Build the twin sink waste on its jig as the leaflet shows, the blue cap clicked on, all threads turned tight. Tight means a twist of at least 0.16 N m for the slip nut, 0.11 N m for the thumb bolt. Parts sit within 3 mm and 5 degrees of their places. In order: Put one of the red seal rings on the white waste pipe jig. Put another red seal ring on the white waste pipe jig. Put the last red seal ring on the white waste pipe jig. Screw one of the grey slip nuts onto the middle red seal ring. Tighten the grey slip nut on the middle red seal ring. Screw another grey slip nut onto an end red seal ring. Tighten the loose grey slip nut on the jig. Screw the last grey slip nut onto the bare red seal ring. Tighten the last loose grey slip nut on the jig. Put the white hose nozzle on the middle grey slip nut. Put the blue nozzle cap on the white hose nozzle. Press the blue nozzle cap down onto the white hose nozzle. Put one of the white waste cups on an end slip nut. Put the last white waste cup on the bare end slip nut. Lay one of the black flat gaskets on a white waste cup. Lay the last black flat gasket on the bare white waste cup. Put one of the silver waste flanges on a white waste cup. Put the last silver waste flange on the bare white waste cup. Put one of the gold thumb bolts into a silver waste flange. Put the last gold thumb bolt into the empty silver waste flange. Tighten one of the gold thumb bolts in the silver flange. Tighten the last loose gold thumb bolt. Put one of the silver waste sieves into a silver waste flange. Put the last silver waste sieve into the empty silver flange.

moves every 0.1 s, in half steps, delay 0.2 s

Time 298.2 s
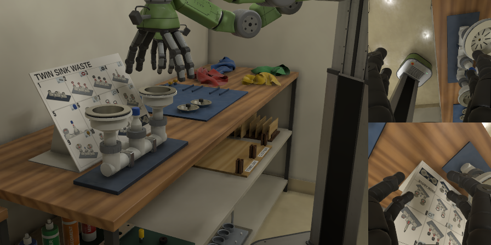C518 R483565607495600498530500405058t519457647i518531647m482533647r482468647e555530631 L487546490500600500418500557126t518574647i518426647m482426647r482574647e556499521

Rt500512500i500496500m500495500r500504500
R504498501i500499500m500498500r500501500
Rt500503499i500493498m500492498r500508498
Rt500502500i500499500m500499500r500501500
Rt500502500i500498500m500498500r500502500
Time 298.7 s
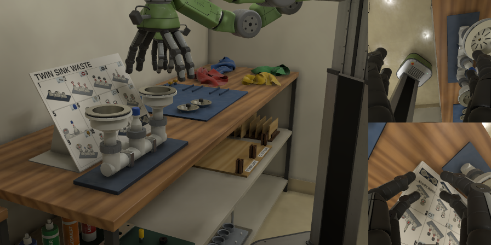C518 R483565607495600498530500405035t519473647i518524647m482524647r482476647e555530631 L487546490500600500418500557126t518574647i518426647m482426647r482574647e556499521

Rt500506499i500495499m500495499r500505499
Rt500501500i500499500m500501500r500499500 B498496500
Rt500501500i500502500m500503500 B495485501
Ri500504501r500496501 B490471502
B488464502
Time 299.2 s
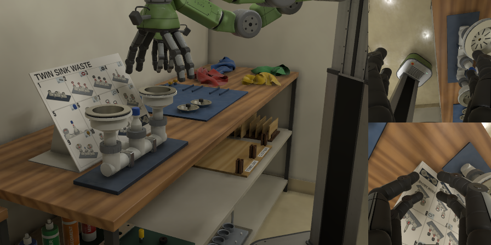C518 R483565608495600499530500405028t519476646i518520646m482520646r482479646e555530634 L487546491500600501417500556126t518574647i518426647m482426647r482574647e557499523

B489467502
B493479501
R500498494501500502500
hold
R504498472
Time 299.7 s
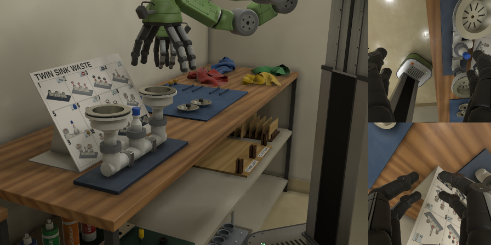C518 R484565626495600497530498405030t519477646i518523647m482523646r482477647e555530648 L488544510500600499417501556126t518574647i518426647m482426647r482574647e557499537

hold
hold
hold
hold
hold
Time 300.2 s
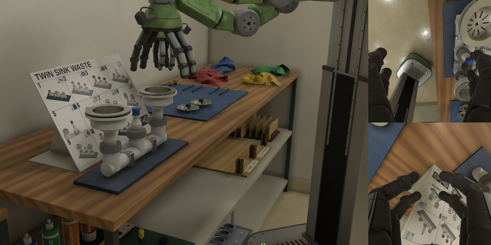C518 R484565621494600499530500405030t519477646i518523647m482523646r482477647e556531647 L488546504500600501417500556126t518574647i518426647m482426647r482574647e558499536

hold
hold
R503502495 L503506495
R504512501e497514499 L504514501e498514501
R504528505e497530499 L504526507e498530501
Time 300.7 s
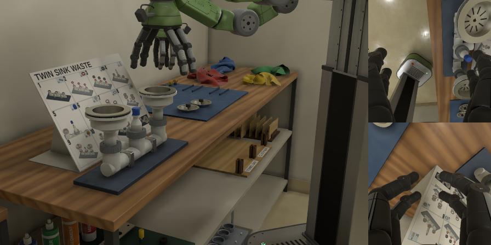C518 R484566622495600498530500405030t519477646i518523647m482523646r482477647e555531647 L488546505500600500417500556126t518574647i518426647m482426647r482574647e557499536

R502542506e497542499 L504540507e497540499
R501552504e497548499 L501548504e497544499
R501550502e497548499 L503548501e497544499
R502544499e496544499 L502544499e497542499
R502540499e496542499 L504542501e497540499
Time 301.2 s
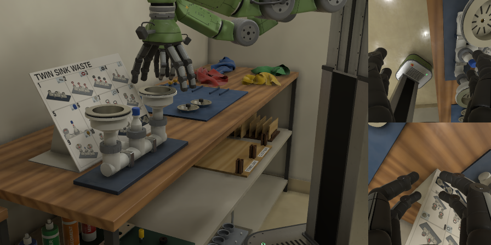C518 R484578622495600498530500405030t519477646i518523647m482523646r482477647e556542647 L488558506500600500417500556126t518574647i518426647m482426647r482574647e558510537

R504540499e496542499 L504538501e497540499
R503540501e496542499 L505538503e497540499
R503538503e496540499 L503536503e497538499
R501528502e495534497 L503530503e496532499
R501514502e495520497 L503514501e496518499
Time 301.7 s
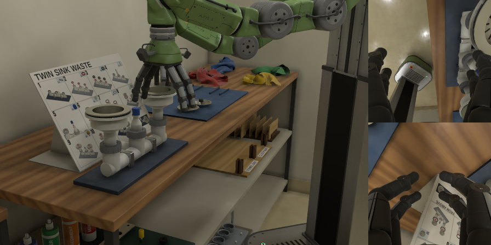C518 R484589622494600498530500405030t519477646i518523647m482523646r482477647e556553647 L488569506500600500417500556126t518574647i518426647m482426647r482574647e558522537

hold
hold
R504500501
hold
hold
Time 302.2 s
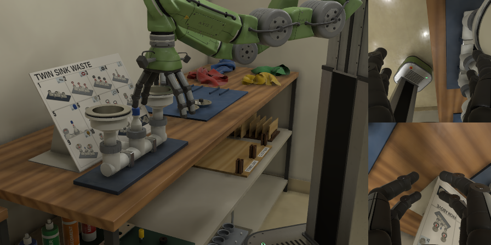C518 R484591622494600498530500405030t519477646i518523647m482523646r482477647e556556647 L488571505500600500417500556126t518574647i518426647m482426647r482574647e557525536

R502500514
R501500531
R502502560499508503500
R506506591499518504500
R507508609498526507500
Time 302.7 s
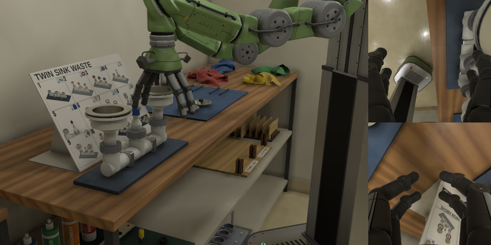C518 R484591629494600498528500404030t519477646i518523647m482523646r482477647e557557650 L488571505500600500417500556126t518574647i518426647m482426647r482574647e557525536

R507508613499528509500
R507508613501530508500
R504508612501530508500
R503508610501530508500
R506508611502530508500
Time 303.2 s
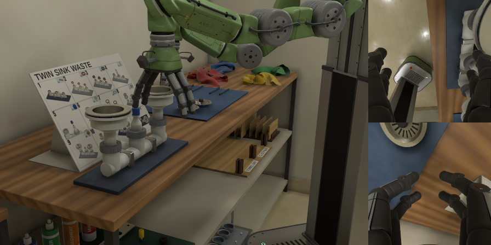C518 R485594659486599499503499400030t519477646i518523647m482523646r482477647e564563661 L488571506500600500417500556126t518574647i518426647m482426647r482574647e557525536

R506508611502530508500
R506508611502530508500
R506508611502532508500
R506508611502532508500
R503506610504530507500
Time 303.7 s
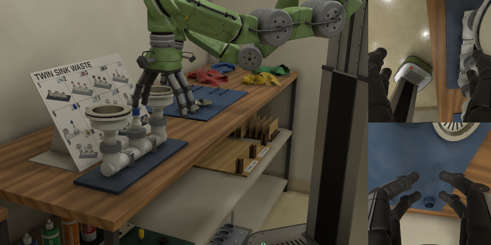C518 R486596689479598505474499403030t519477646i518523647m482523646r482477647e567566669 L488571506500600500417500556126t518574647i518426647m482426647r482574647e557525536

R503506610505530509500
R503506610505530509500
R505508610506530506500
R505508610506530506500
R505506610506530506500
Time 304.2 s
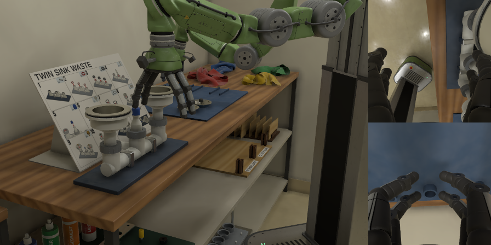C518 R487599720476596514448499414030t519477646i518523647m482523646r482477647e566566678 L488571506500600500417500556126t518574647i518426647m482426647r482574647e557525536

R505506610507530508500
R505506610507530508500
R505506608508530506500
R503506608508530506500
R503506608508530506500
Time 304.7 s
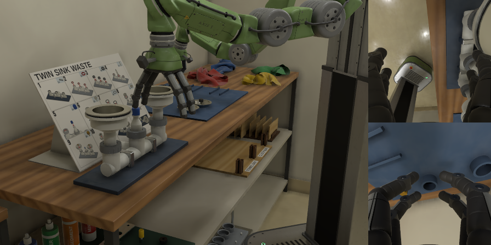C518 R488601751476593526426499432030t519477646i518523647m482523646r482477647e562563689 L488571506500600500417500556126t518574647i518426647m482426647r482574647e557525536

R503506610508530504500
R504506606508524504500
R504504604506516505500
R503504583503508503500
R503500556503504501500
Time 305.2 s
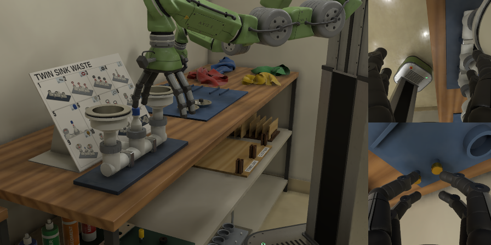C518 R489603781479591536413499451030t519477646i518523647m482523646r482477647e556554703 L488571506500600500417500556126t518574647i518426647m482426647r482574647e557525536

R503498529
hold
hold
R501498497
hold
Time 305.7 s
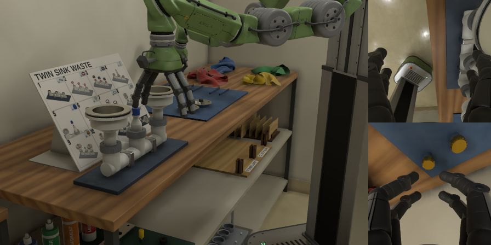C518 R489604789480591537412499453030t519477646i518523647m482523646r482477647e554549708 L488571506500600500417500556126t518574647i518426647m482426647r482574647e557525536

hold
hold
R501496497
R501496496
hold
hold
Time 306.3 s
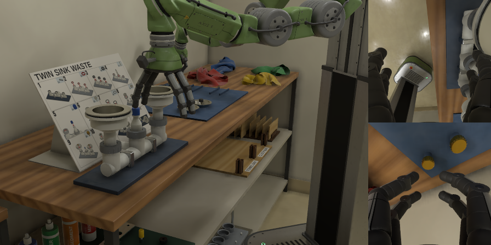C518 R489604789480591537412499453030t519477646i518523647m482523646r482477647e554549708 L488571506500600500417500556126t518574647i518426647m482426647r482574647e557525536

hold
R504512501
R507526502t500502500i500497500m500498500r500503500
R507532502t500508500i500495500m500492500r500505500
R504530501t500510500i500495500m500490500r500505500
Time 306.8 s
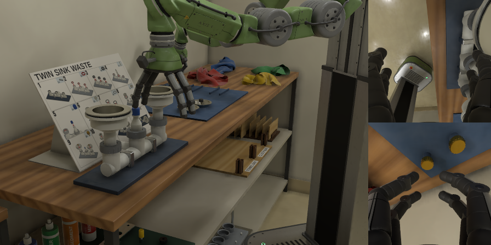C518 R489606789480591537412499453030t519477646i518523647m482523646r482477647e554549709 L488571506500600500417500556126t518574647i518426647m482426647r482574647e557525536

R502516499t500505500i500495500m500495500r500505500
Ri500499500m500496500r500505500
Rt500502499i500497499m500498499r500502499
Rt500506497i500492497m500493497r500506497
Rt500510496i500487495m500489495r500510495
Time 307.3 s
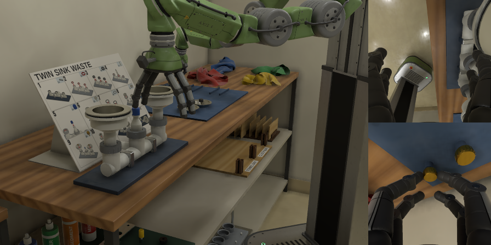C518 R489611789480591537412499453020t519484647i518519647m482514646r482484647e554549709 L488571506500600500417500556126t518574647i518426647m482426647r482574647e557525536

Ri500486495m500490496r500510496
hold
hold
R504480499r500503499
R503462495
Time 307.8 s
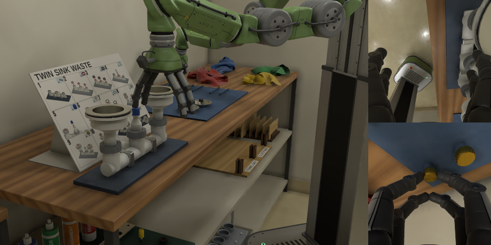C518 R489611789480591537412499453017t519485646i518518646m482506643r482492643e554549709 L488571506500600500417500556126t518574647i518426647m482426647r482574647e557525536

R497450471500498500500
R492444442500496500500
R487452414500488500500
R484462398500480500500
R485472392499474498500
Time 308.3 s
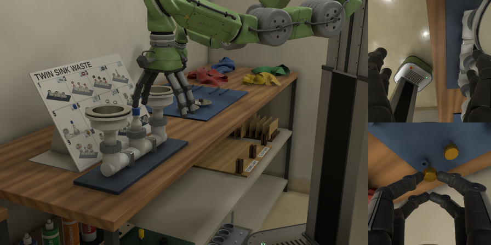C518 R488600781478590537413499451017t519485646i518518646m482506643r482492643e556554702 L488571506500600500417500556126t518574647i518426647m482426647r482574647e557525536

R485474392499472498500
R486476391500472500500
R486476391500470500500
R488476388498470501500
R488476388497470499500
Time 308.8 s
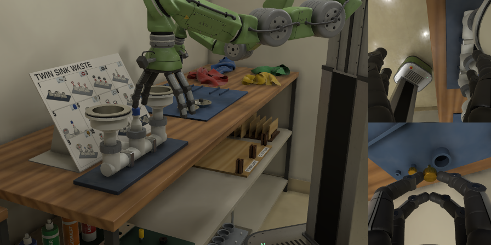C518 R483593752471590531427500431017t519485646i518518646m482506643r482492643e561562687 L488571506500600500417500556126t518574647i518426647m482426647r482574647e557525536

R490476390499470498500
R490476390500470500500
R490476390498470501500
R490476390498470501500
R492476389498470501500
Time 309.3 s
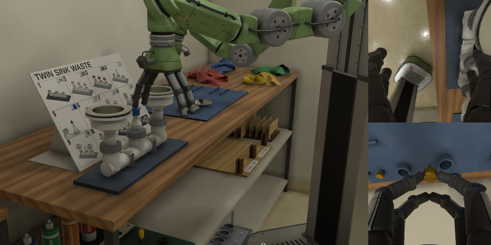C518 R480588725464590523447501416017t519485646i518518646m482506643r482492643e564565679 L488571506500600500417500556126t518574647i518426647m482426647r482574647e557525536

R494476389499470498500
R494476389499470498500
R495476390498470501500
R495474392498470501500
R497476390498470501500
